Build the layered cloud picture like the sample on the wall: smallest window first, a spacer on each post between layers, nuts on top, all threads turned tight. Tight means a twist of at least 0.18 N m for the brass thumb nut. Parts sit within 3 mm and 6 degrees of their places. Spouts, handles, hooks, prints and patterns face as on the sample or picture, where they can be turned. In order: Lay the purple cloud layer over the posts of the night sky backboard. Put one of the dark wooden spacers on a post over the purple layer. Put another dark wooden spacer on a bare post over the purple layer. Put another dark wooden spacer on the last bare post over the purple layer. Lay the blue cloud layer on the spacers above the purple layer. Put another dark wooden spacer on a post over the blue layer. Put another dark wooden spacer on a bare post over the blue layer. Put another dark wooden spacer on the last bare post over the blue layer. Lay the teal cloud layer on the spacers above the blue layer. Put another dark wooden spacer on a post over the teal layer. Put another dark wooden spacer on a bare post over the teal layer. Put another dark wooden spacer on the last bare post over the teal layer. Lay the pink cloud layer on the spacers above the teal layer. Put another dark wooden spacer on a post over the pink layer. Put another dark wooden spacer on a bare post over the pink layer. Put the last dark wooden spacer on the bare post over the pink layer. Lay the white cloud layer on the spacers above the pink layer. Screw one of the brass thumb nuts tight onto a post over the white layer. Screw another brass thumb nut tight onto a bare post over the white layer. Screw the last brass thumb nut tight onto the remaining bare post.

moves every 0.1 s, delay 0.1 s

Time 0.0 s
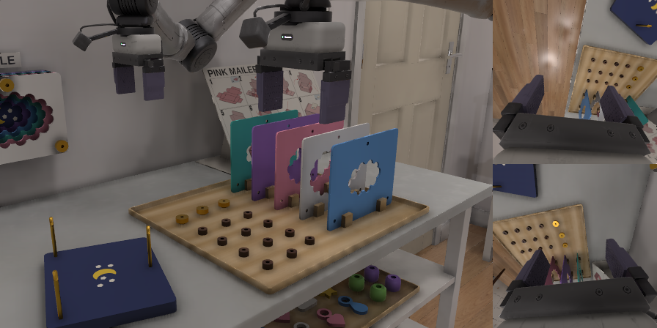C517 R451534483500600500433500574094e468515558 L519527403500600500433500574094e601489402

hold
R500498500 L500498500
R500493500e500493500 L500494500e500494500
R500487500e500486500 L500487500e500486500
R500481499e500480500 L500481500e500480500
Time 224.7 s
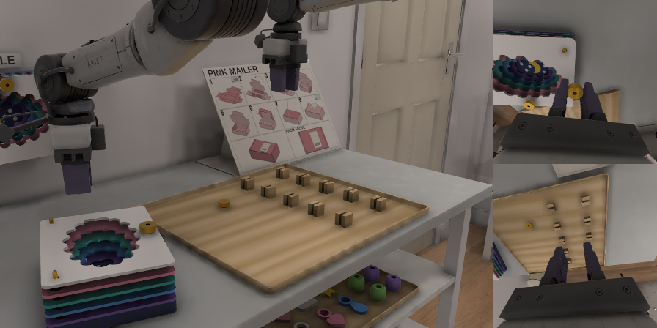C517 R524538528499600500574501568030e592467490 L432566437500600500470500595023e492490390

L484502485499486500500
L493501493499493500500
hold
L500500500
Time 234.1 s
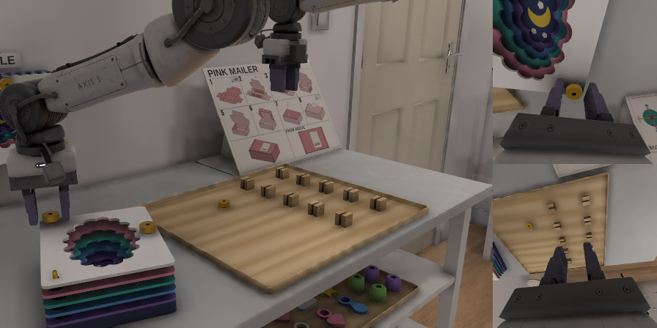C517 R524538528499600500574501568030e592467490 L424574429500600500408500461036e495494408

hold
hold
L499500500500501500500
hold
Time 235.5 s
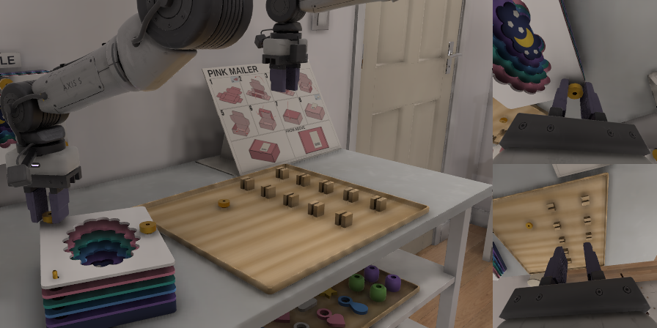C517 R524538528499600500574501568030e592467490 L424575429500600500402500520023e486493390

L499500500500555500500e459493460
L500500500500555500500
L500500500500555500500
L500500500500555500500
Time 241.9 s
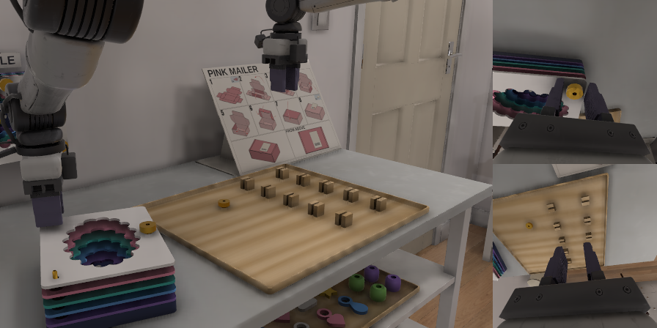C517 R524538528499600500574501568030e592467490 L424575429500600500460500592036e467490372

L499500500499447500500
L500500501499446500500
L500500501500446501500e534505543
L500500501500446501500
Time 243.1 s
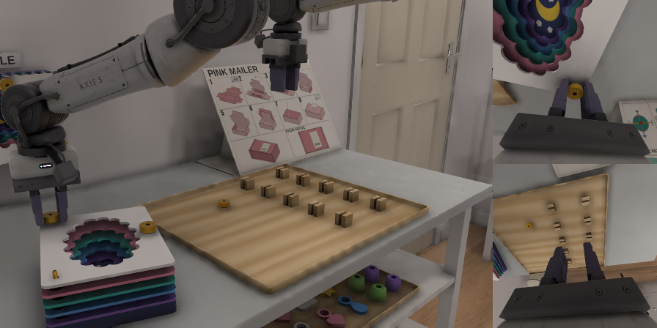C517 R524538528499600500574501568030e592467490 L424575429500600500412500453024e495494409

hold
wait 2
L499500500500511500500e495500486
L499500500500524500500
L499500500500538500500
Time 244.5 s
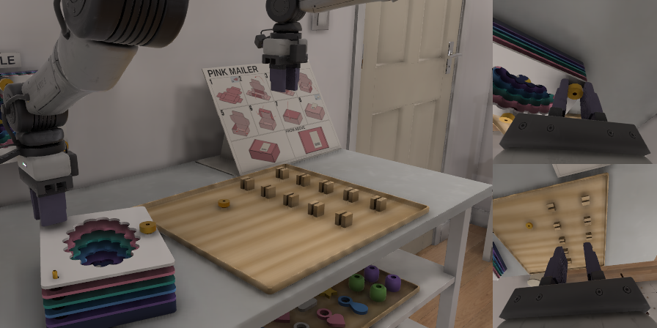C517 R524538528499600500574501568030e592467490 L424575429500600500445500583023e470490374

L500500500500555500500
L500500500500555500500
L500500500500555501500
L500500500500555501500
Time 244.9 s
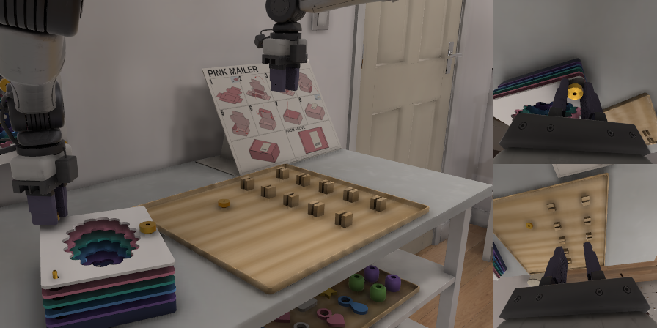C517 R524538528499600500574501568030e592467490 L424575429500600500520500598023e451486365

L500500500500555500500
L500500500500554500500
L500500499500554500500
L500500499500554500500
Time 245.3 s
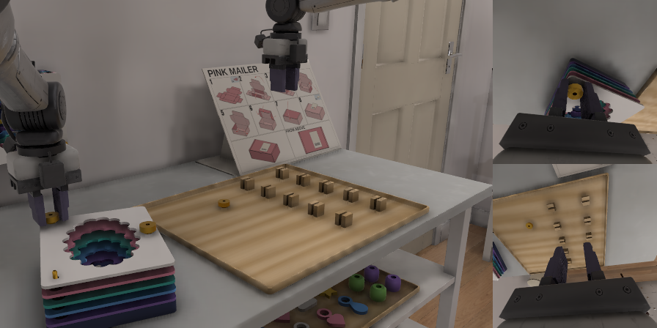C517 R524538528499600500574501568030e592467490 L424575429500600500584500555023e435482363

L500500499500554500500
L500500499500554500500
L500500499500554500500
L500500499500555500500
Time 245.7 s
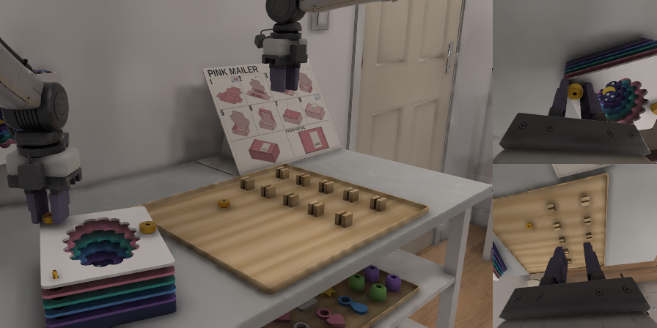C517 R524538528499600500574501568030e592467490 L424575429500600500595500470023e419478365

L500500499500555501500
L499500499500554501500
L499500499500554500500
L499500499500555500500
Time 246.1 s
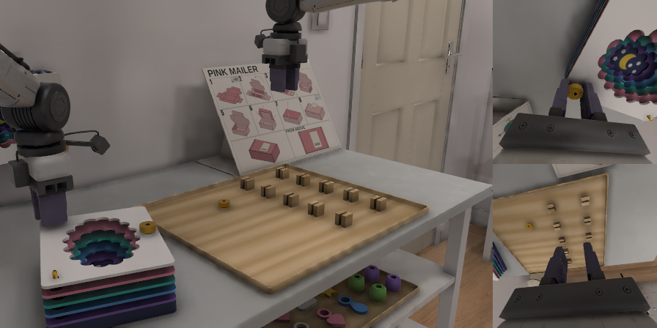C517 R524538528499600500574501568030e592467490 L424575429500600500555500416023e412476368

L499500499500554500500
L499500500500554500500
L499500500500554500500
L499500500500555500500
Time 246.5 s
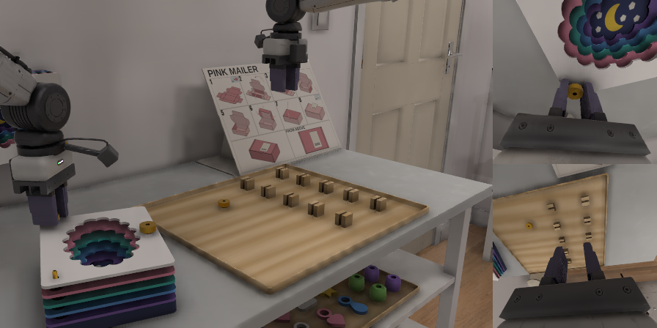C517 R524538528499600500574501568030e592467490 L424575429500600500480500402023e403473373

L499500500500555500500
L499500500500554500500
L500500500500554500500
L500500500501554500500
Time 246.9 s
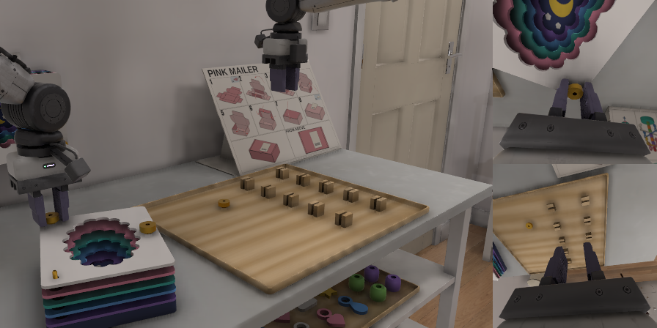C517 R524538528499600500574501568030e592467490 L424575429500600500416500445023e395471379

L500500500501552500500
L500500500500544500500
L500500500500532500513
L500500500500516500500
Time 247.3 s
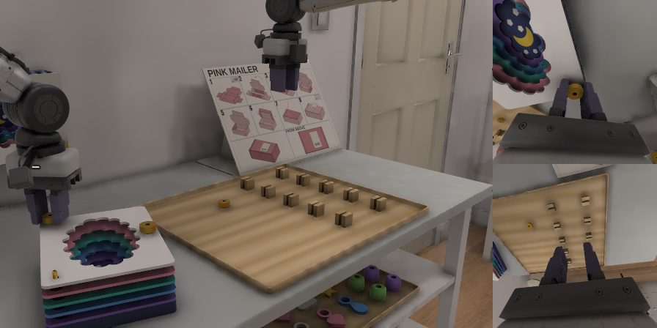C517 R524538528499600500574501568030e592467490 L424575429500600500401500515023e389468387

L500500500500502500500
L500500500500488500500
L500500500500477500500
L500500500500463500500
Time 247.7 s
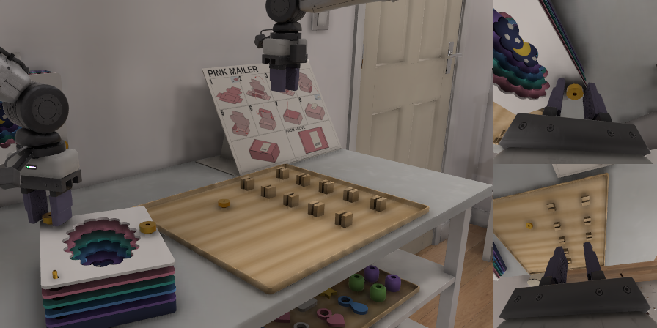C517 R524538528499600500574501568030e592467490 L424575429500600500402500522037e388468388

L500500500500452500500
L500500499500446500500
L500500500500446500500
L500500500500446500500
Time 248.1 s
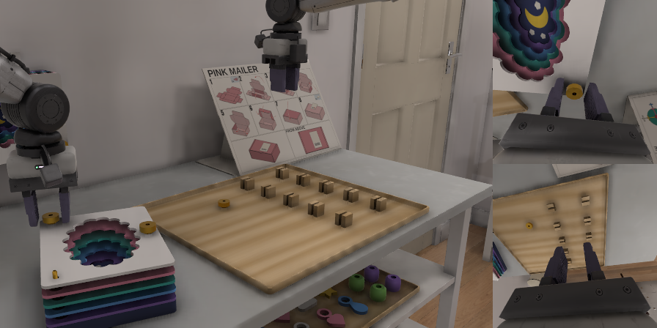C517 R524538528499600500574501568030e592467490 L424575429500600500408500460036e394470381

L500500500500446500500
L500500500500446500500
L500500500500446500500
L500500500500446500500
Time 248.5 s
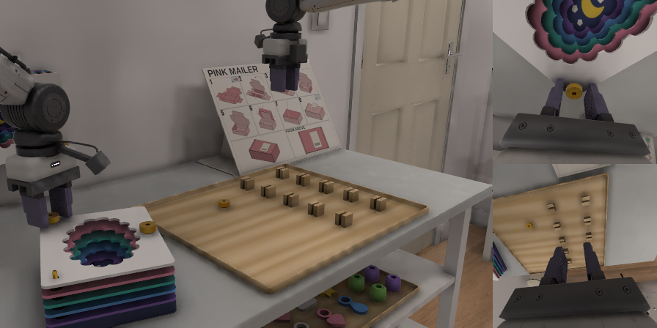C517 R524538528499600500574501568030e592467490 L424575429501600500463500407036e401473374

L500500500500446500500
L501500501500446500500
L500500501500446500500
L500500500500446500500
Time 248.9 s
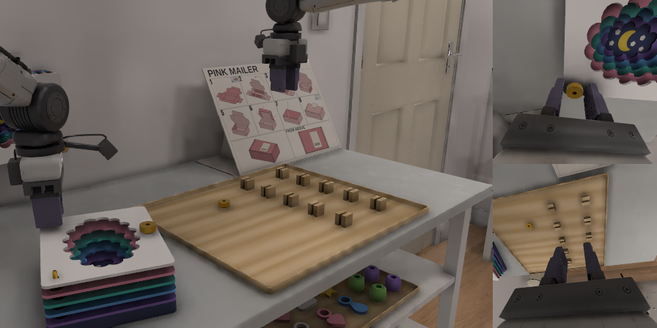C517 R524538528499600500574501568030e592467490 L424575429500600500549500413036e412476368

L500500500499446500500
L501500500499445500500
L500500501500445501500
L500500500500446501500
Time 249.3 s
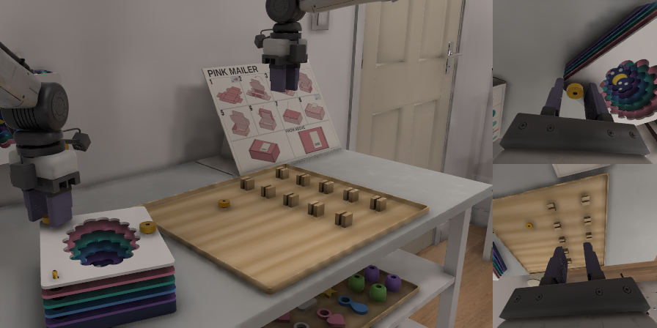C517 R524538528499600500574501568030e592467490 L424575429500600500596500473036e423479365

L500501500500446500500e526507495
L500501500500446500500
L500500500500446500500
L501500500500446500500
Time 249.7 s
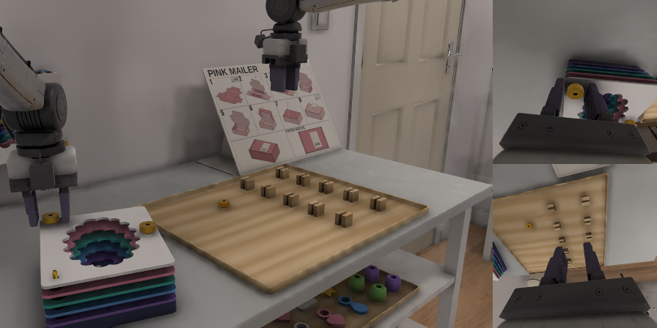C517 R524538528499600500574501568030e592467490 L424575429500600500592500540036e432482363

L500500500500446500500
L500500500500446500500
L500500500500446501500
L500500500500446501500
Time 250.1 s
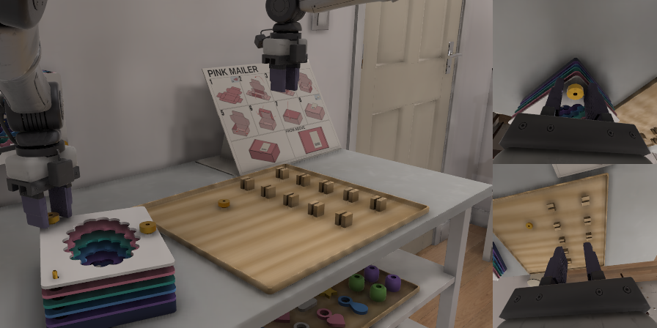C517 R524538528499600500574501568030e592467490 L424575429501600500536500593036e447486364

L500500500500446500500
L500500500500446500500
L500500501500447500500e542509526
L500500501500447500500
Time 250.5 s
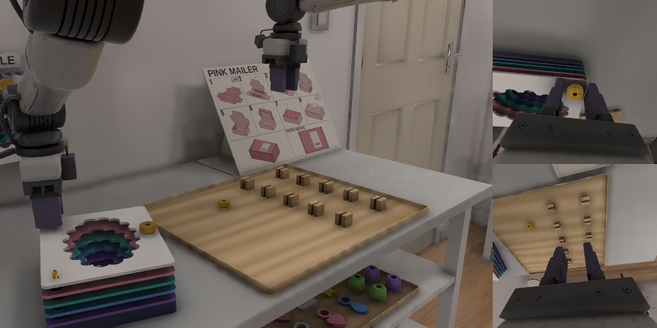C517 R524538528499600500574501568030e592467490 L424575429500600500451500587036e471491374

L500500500499446500500
L501500500499446500500e537506539
L500500501500446501500
L499500500500446501500
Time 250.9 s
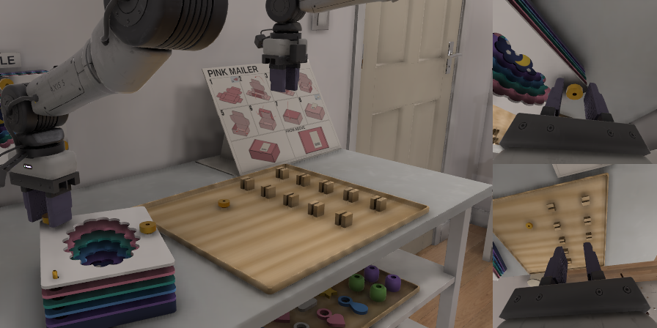C517 R524538528499600500574500568030e592467490 L424575429501600500407501537036e483493386

L500500501500447500500e525502547
L500500501500457500500
L499500501499469500464
L500500500499485500500
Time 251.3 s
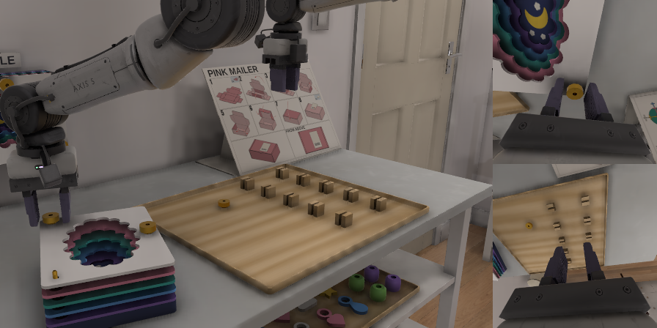C517 R524538528499600500574500568030e592467490 L424575429500600501406501465036e493494404

hold
L499500499500501501500
hold
hold
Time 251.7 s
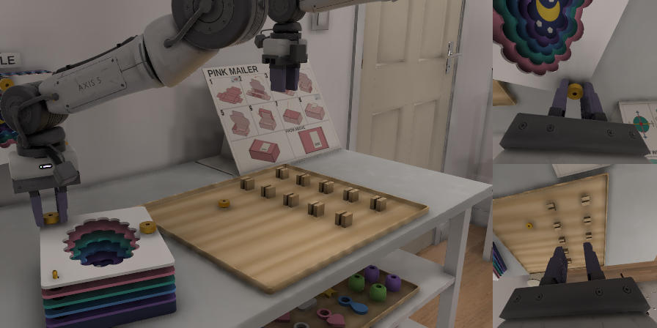C517 R524538528499600500574501568030e592467490 L424575429500600500412500453024e495494408

hold
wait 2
L499500500500511500500
L499500500500525500500e491501475
L499500500500540500500
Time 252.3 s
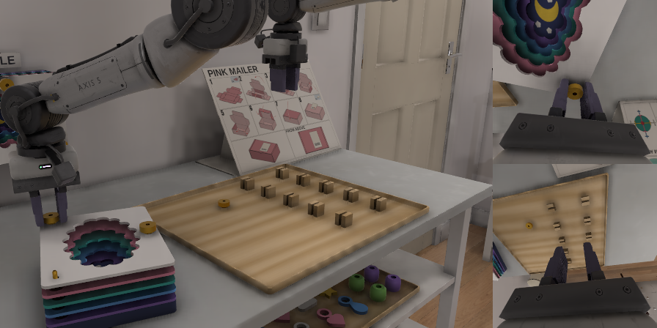C517 R524538528499600500574501568030e592467490 L424575429500600500407500463023e493494404

L499500500500550500500e476498453
L499500500500555500500
L499500500500556500500
L499500500500557500500e461494457
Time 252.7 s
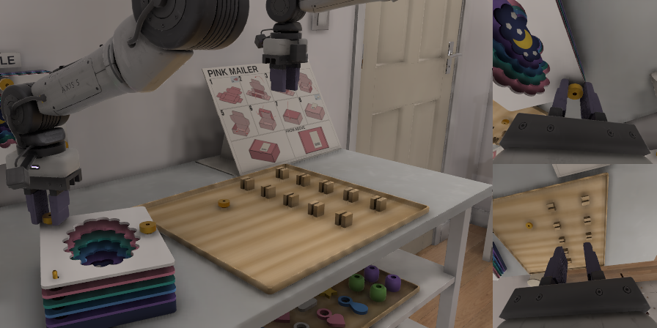C517 R524538528499600500574501568030e592467490 L424575429500600500403500523023e485493389

L499500500500557500500
L500500500500557500500
L500500500500557500500e452490470
L500500500500557500500
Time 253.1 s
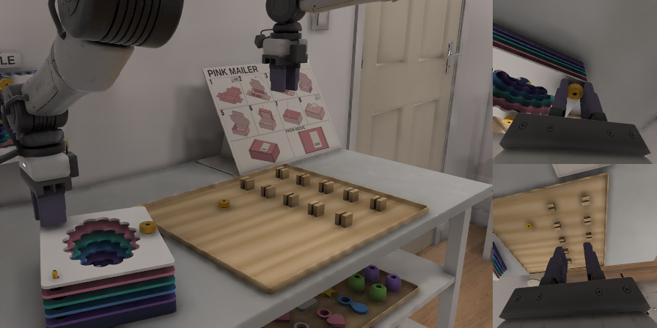C517 R524538528499600500574501568030e592467490 L424575429500600500449500586023e469490374

L500500500500557500500
L500500500500557500500
L500500500500557500500
L500500500500556500500
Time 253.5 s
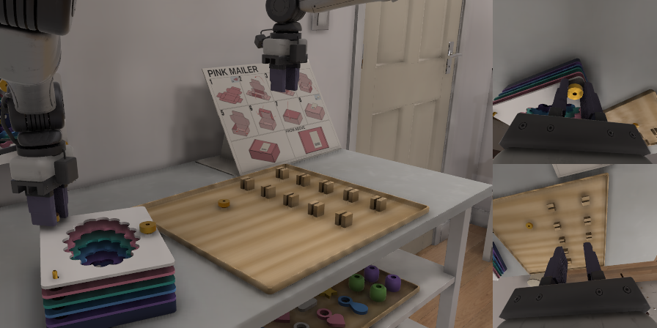C517 R524538528499600500574501568030e592467490 L424575429500600500528500596023e450486365

L500500500500556500500
L500500499500557500500
L500500499500557500500
L500500499500557500500
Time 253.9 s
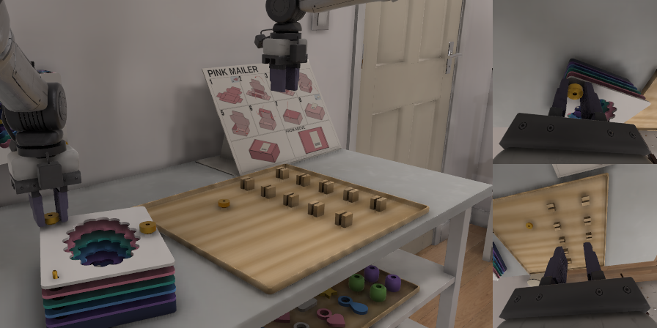C517 R524538528499600500574501568030e592467490 L424575429500600500589500546023e433482363

L500500499500556500500
L500500499500556500500
L500500499500556500500
L500501499500557500500
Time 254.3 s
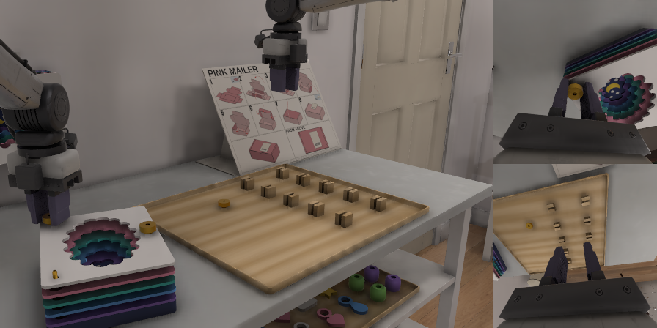C517 R524538528499600500574501568030e592467490 L424575429500600500595500467023e420478365

L499501499500557500500
L499501499500557500500
L499501499500556500500
L499501499500557500500
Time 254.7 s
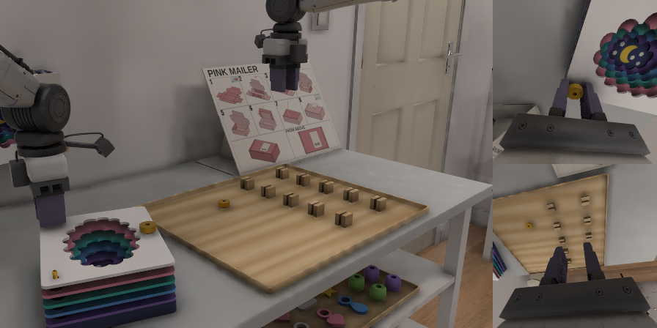C517 R524538528499600500574501568030e592467490 L424576429500600500532500405023e408475371

L499501500500557500500
L499501500500557500500
L499501500500556500500
L499501500500557500500
